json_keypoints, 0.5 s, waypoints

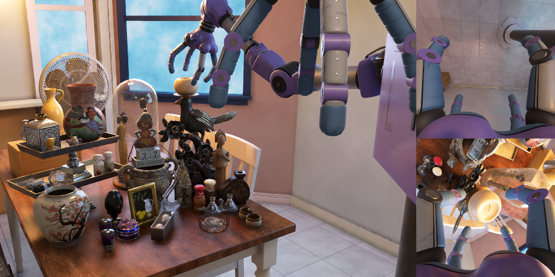R 660 -741 498, 36 -14 -92, 37 -89 28, 124, tips 0 -72 179, 71 0 179, 0 72 179, -71 0 179. L 329 363 593, 0 0 -100, 0 -100 0, 195, tips 0 110 179, 110 0 179, 0 -110 179, -110 0 179. Camera 393 825 666, 12 -96 -26, -99 -12 0
{"right": {"points": [616.3, -725.0, 608.3, 633.3, -677.5, 477.9, 686.8, -804.9, 517.7], "thumb": [0.0, -71.6, 178.6], "index": [71.3, 0.0, 178.5], "middle": [-0.1, 71.8, 179.1], "ring": [-70.9, 0.4, 178.6]}, "left": {"points": [328.6, 363.4, 713.3, 328.6, 255.7, 593.3, 328.6, 471.1, 593.2], "thumb": [0.0, 109.8, 178.8], "index": [109.9, 0.0, 178.8], "middle": [0.0, -109.9, 178.8], "ring": [-109.9, 0.0, 178.8]}}

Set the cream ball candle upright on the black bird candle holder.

{"right": {"points": [592.4, -711.4, 675.5, 618.4, -666.3, 545.4, 669.0, -793.6, 591.7], "thumb": [0.0, -71.9, 178.6], "index": [71.9, 0.0, 178.5], "middle": [-0.1, 72.4, 179.0], "ring": [-71.5, 0.4, 178.6]}, "left": {"points": [328.6, 363.5, 713.2, 328.6, 255.8, 593.2, 328.6, 471.2, 593.2]}}
